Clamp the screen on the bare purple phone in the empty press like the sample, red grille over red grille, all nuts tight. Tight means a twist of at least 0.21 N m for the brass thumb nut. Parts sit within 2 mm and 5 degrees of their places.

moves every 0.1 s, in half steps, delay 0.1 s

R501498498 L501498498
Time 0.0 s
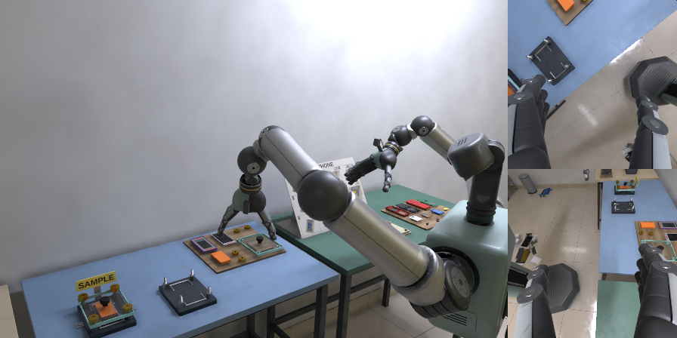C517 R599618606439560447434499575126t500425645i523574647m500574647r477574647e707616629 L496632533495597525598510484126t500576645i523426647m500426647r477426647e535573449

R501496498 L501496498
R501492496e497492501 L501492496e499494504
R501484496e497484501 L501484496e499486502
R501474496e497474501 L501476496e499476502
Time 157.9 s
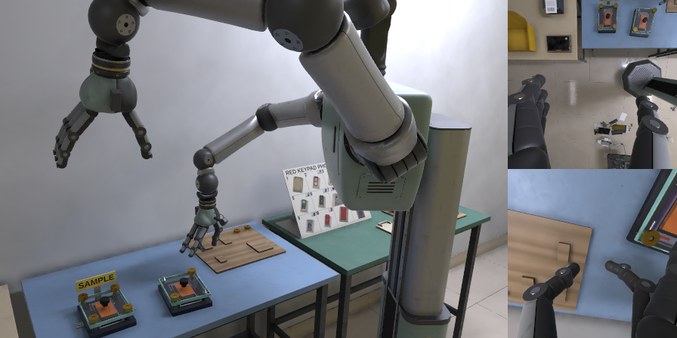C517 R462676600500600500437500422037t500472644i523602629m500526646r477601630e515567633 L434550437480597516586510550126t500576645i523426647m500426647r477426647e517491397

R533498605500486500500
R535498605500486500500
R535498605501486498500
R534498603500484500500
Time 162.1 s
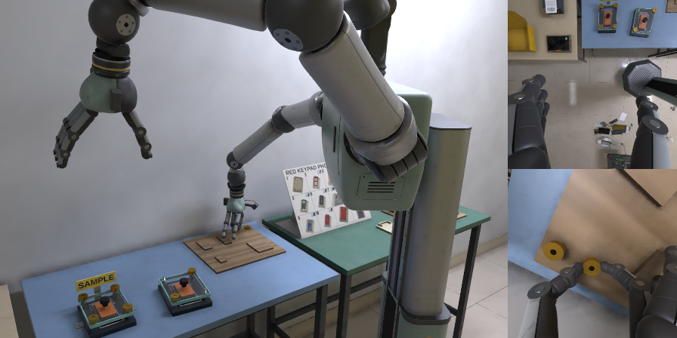C517 R483694671500600500468500405022t500479644i523598633m500518646r477594637e530570640 L434550437480597516586510550126t500576645i523426647m500426647r477426647e517491397

Ri500493505r500499500
Ri500493504r500501499
Ri500493504
R503494497i500493504r500503498
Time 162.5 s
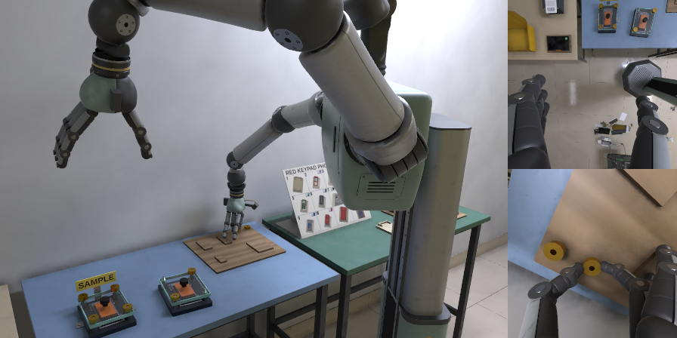C517 R483694671500600500468500405021t500479644i523590639m500518646r477586642e530570640 L434550437480597516586510550126t500576645i523426647m500426647r477426647e517491397

R503480497i500493504
R501464498i500493504
R501444498500498500500
R500432494500494500500i500496502
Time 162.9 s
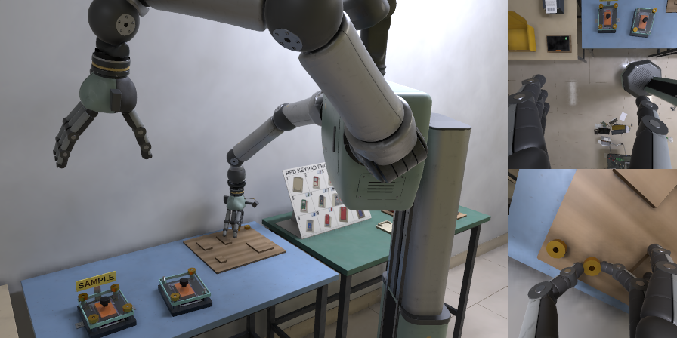C517 R483690671500600500468500405021t500479644i523582643m500518646r477585642e532568642 L434550438480597516586510550126t500576645i523426647m500426647r477426647e517491397

R489428472500486500500
R475438443500480500500
R458460420500480500500
R452482407500482500500
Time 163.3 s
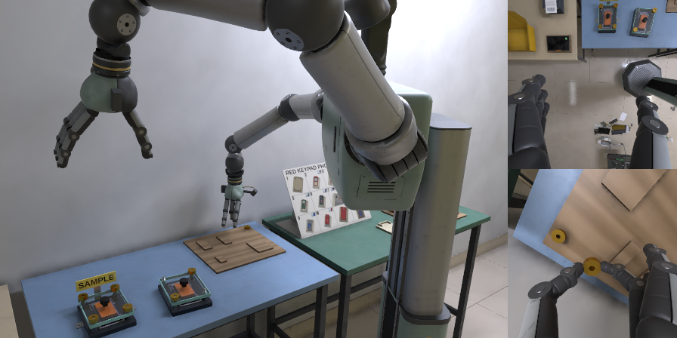C517 R480677665500600500477500403021t500479644i523579645m500518646r477585642e537560645 L434550438480597516586510550126t500576645i523426647m500426647r477426647e517491397

R449494399500480500500
R449496399500480500500e453504482
R451494400498482499500
R451492400498482499500
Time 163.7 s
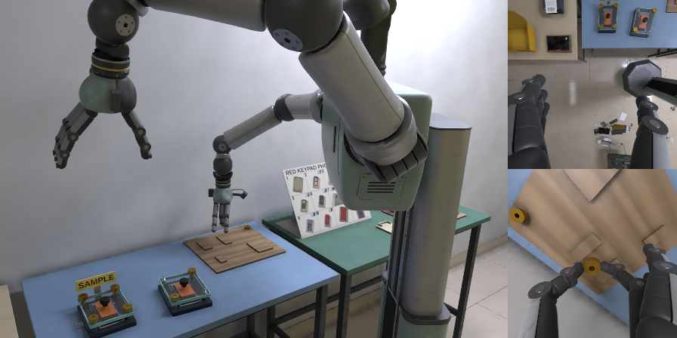C517 R469675645500600501492501400021t500479644i523579645m500518646r477585642e531560643 L434550437480597516586510550126t500576645i523426647m500426647r477426647e517491397

R452494402500482500500
R451494400500480500500
R450494402500480500500
R450494402500482500500
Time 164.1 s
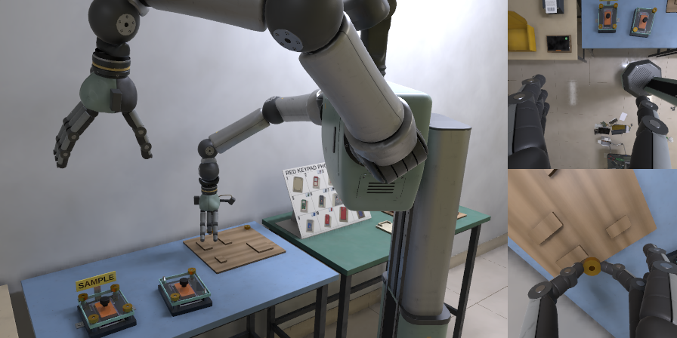C517 R458674624500600500506500400021t500479644i523579645m500518646r477586642e520562637 L434550437480597516586510550126t500576645i523426647m500426647r477426647e517491397

R450494402499482502500
R451492400499480502500e435506447
R452492402500480500500
R450492402500482500500
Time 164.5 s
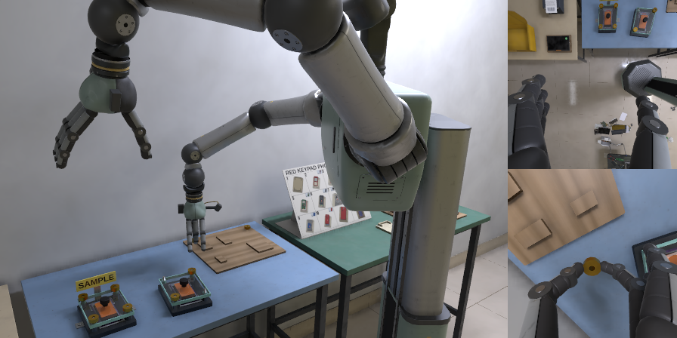C517 R447673603500600500520500402021t500479644i523579645m500518646r477586642e507564628 L434550437480597516586510550126t500576645i523426647m500426647r477426647e517491397

R451494400500482500500
R452494402500482500500
R450494402499480502500
R451496404499480502500
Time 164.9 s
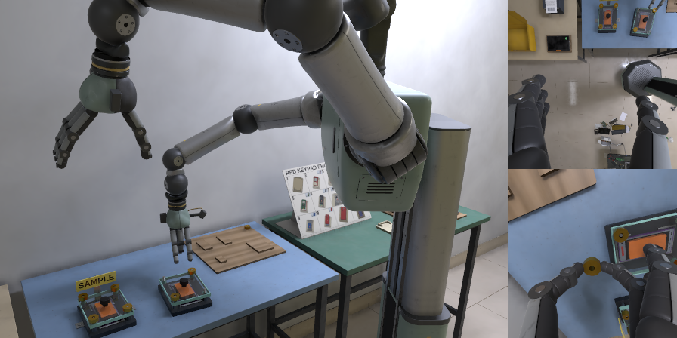C517 R436672581500600500533500406021t500479644i523579645m500518646r477586642e494566613 L434550437480597516586510550126t500576645i523426647m500426647r477426647e517491397

R458508413500482500500
R466522427502482501500
R479536455502488501500
R492538482499494502500
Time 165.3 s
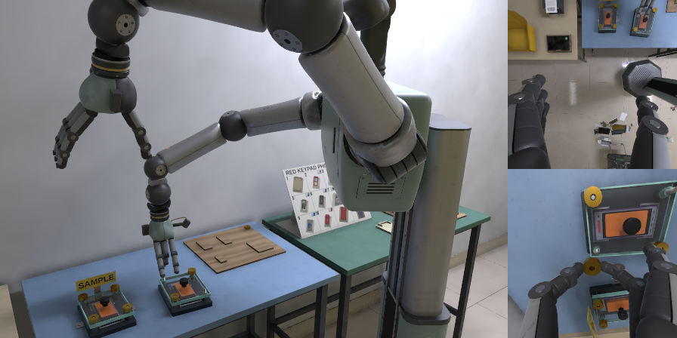C517 R426674563500600500547500412021t500479644i523578645m500518646r477586642e484569595 L434550437480597516586510550126t500576645i523426647m500426647r477426647e517491397

R501524496
R504508501
hold
hold
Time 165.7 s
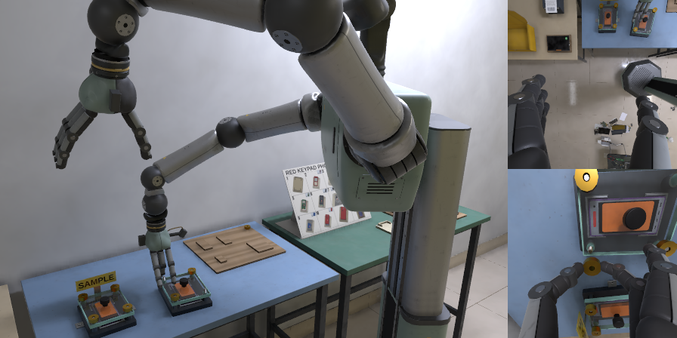C517 R425680560500600500549500413021t500479644i523579645m500518646r477586642e483572590 L434550437480597516586510550126t500576645i523426647m500426647r477426647e517491397

hold
hold
R503498503
hold
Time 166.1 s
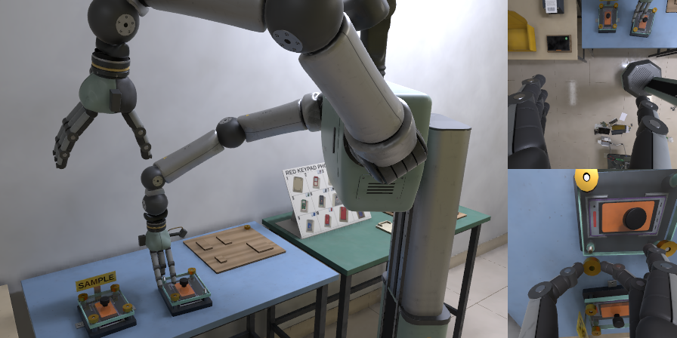C517 R425680560499600500549500413021t500479644i523579645m500518646r477586642e483572590 L434550437480597516586510550126t500576645i523426647m500426647r477426647e517491397

hold
hold
hold
R514502508t500508497i500499500m500490497
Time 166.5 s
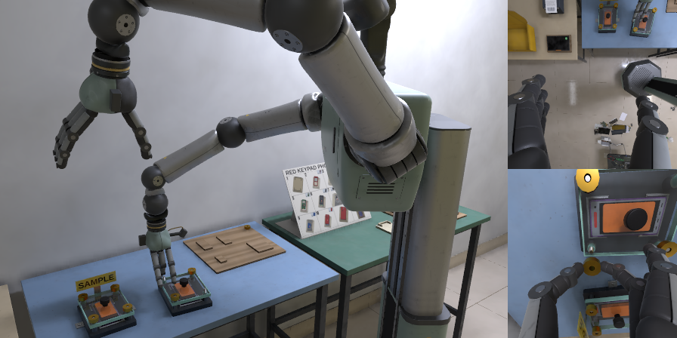C517 R425680560499600500549500413021t500479644i523579645m500518646r477586642e483572590 L434550437480597516586510550126t500576645i523426647m500426647r477426647e517491397

R524506511
R522510510
R510512506
R506514502
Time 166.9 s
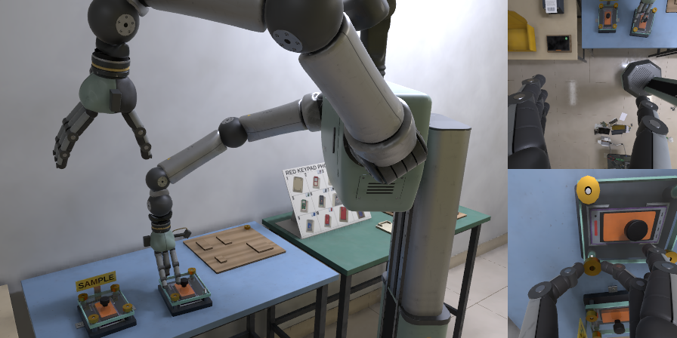C517 R428682562499600500549500413021t500480644i523577645m500519646r477586642e485573594 L434550437480597516586510550126t500576645i523426647m500426647r477426647e517491397

R504514500
hold
hold
R504498500
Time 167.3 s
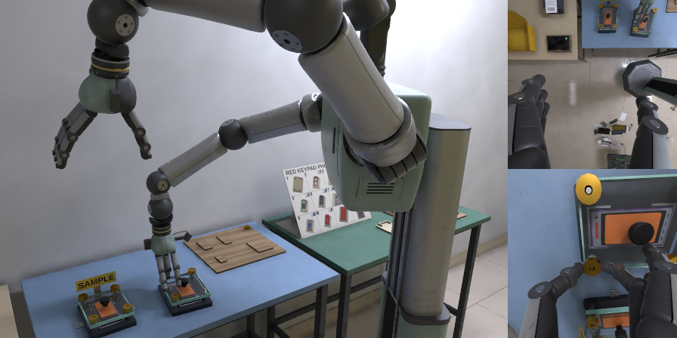C517 R428684562499600500549500413021t500479644i523577645m500518646r477586642e485575593 L434550437480597516586509550126t500576645i523426647m500426647r477426647e517491397

hold
R504498500500508500500
R503498499500550500500e498504489
R503500499500594500500
R504500500500614500500
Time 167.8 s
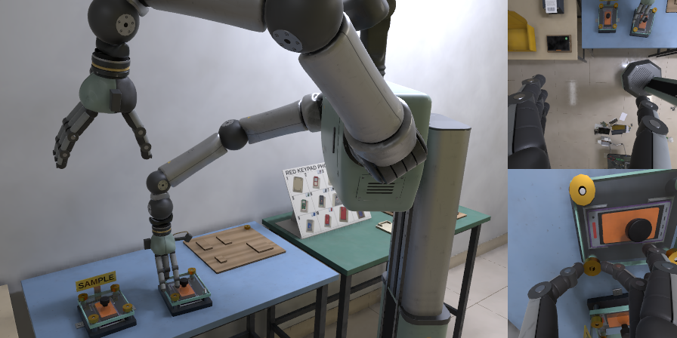C517 R428684562499600500535500406021t500479644i523577645m500518646r477586642e485575593 L434550437480597516586510550126t500576645i523426647m500426647r477426647e517491397

R504498500500620500500
R504498500500620500500
R504500500502622501500
R504500500502620501500
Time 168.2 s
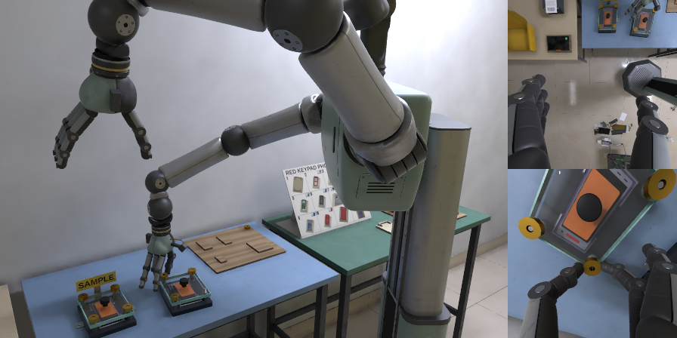C517 R428684562500600500451500413021t500479644i523577645m500518646r477586642e487580593 L434550437480597516586510550126t500576645i523426647m500426647r477426647e517491397

R504498500500620500500
R504498500500618500500
R504500500502620501500t500505499m500491498r500502499e503516486
R504500500502620501500t500502499m500497499r500501500
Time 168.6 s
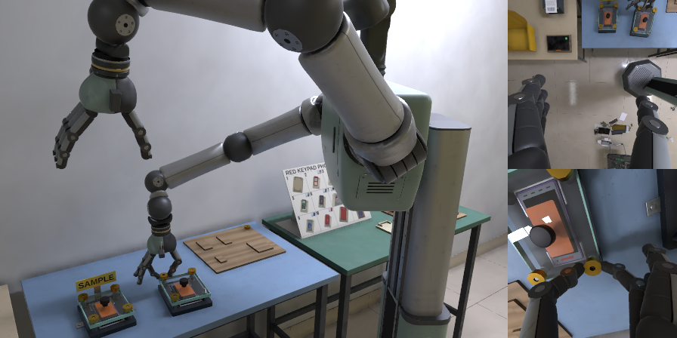C517 R428684562500600500401500484021t500480644i523577645m500519646r477586642e490585592 L434550437480597516586510550126t500576645i523426647m500426647r477426647e517491397

R504498500499604502500t500499500m500499500
R504498500500528500500t500499500m500500499
R504498501500442500500t500498500m500500499
R504498501500400500500t500498500
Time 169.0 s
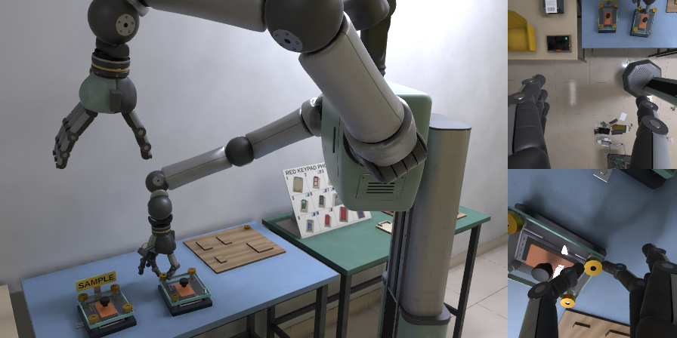C517 R428684562500600500410500544024t500479644i523577645m500521647r477586642e491588591 L434550437480597516586510550126t500576645i523426647m500426647r477426647e517491397

R504498501500392500500t500496500i500502499m500501500r500502499
R503496497498392499500t500497500m500501500
R503496499500390500500t500500501i500525484r500515489e484474496
R502496501500394500500t500503501r500516488
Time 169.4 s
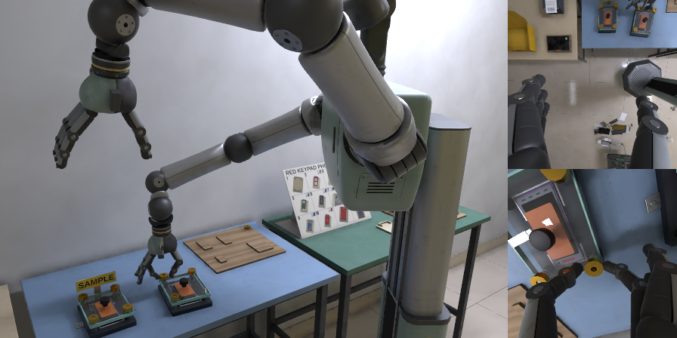C517 R428684562500600500405500468029t500476644i523578645m500523646r477587642e489585592 L434550437480597516586510550126t500576645i523426647m500426647r477426647e517491397

R501496503500394500500
R501498503498392499500t500504500
R502498501501406498500t500502499i500501499m500495499
R503496499500480500500t500505498i500495504m500489497r500499501
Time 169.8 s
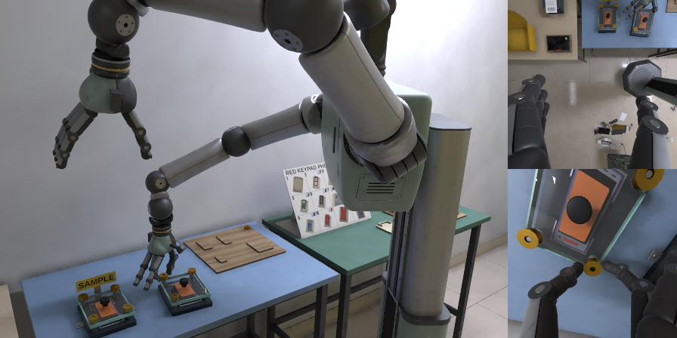C517 R428684562500600500456500410027t500478645i523602630m500523646r477600631e487580593 L434550437480597516586510550126t500576645i523426647m500426647r477426647e517491397

R503498499500560500500t500507497i500494505m500486496r500495504
R502498501500600500500i500494505m500489497r500492506
R504498501502610501500t500508498i500494505r500492506
R504498501501608503500i500493505m500490497r500493505
